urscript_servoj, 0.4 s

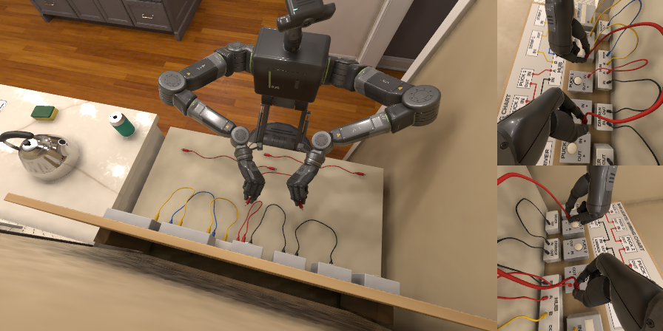R joints 113 33 -110 109 17 -45 51, 610 -31 177, 77 -9 -63, 40 83 38, 2, tips 13 34 125, 16 58 126, 6 44 69, -10 41 61, -21 40 55. L joints 128 42 -126 120 23 -49 55, 583 142 179, 70 28 -66, -58 76 -30, 2, tips 14 -32 125, 16 -54 126, 7 -44 69, -10 -42 61, -22 -40 55. Torso joints 219. Base. Camera 840 58 1013, -39 -14 -91, -24 97 -4
servoj([1.9647, 0.5716, -1.9210, 1.9106, 0.2941, -0.7800, 0.8824]) # right
rq_move(251) # right
set_thumb([0.013, 0.034, 0.125]) # right
set_index([0.016, 0.058, 0.126]) # right
set_middle([0.006, 0.044, 0.069]) # right
set_ring([-0.010, 0.041, 0.061]) # right
set_little([-0.021, 0.040, 0.055]) # right
servoj([2.2427, 0.7288, -2.1989, 2.0918, 0.3964, -0.8575, 0.9585]) # left
rq_move(248) # left
set_thumb([0.014, -0.032, 0.125]) # left
set_index([0.016, -0.054, 0.126]) # left
set_middle([0.007, -0.044, 0.069]) # left
set_ring([-0.010, -0.042, 0.061]) # left
set_little([-0.022, -0.040, 0.055]) # left
set_torso([0.219])
set_base([0.000, 0.000, 0.0000])

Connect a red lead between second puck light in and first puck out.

servoj([1.8459, 0.4850, -1.8718, 1.5820, 0.1746, -0.3620, 0.8560]) # right
rq_move(255) # right
set_thumb([0.014, 0.041, 0.123]) # right
set_index([0.016, 0.051, 0.124]) # right
servoj([2.0475, 0.7436, -2.1044, 1.7379, 0.1628, -0.2955, 0.9279]) # left
rq_move(255) # left
set_thumb([0.015, -0.041, 0.123]) # left
set_index([0.017, -0.051, 0.124]) # left
set_middle([0.007, -0.044, 0.068]) # left
set_little([-0.021, -0.040, 0.055]) # left
set_base([0.000, 0.000, 0.0003])
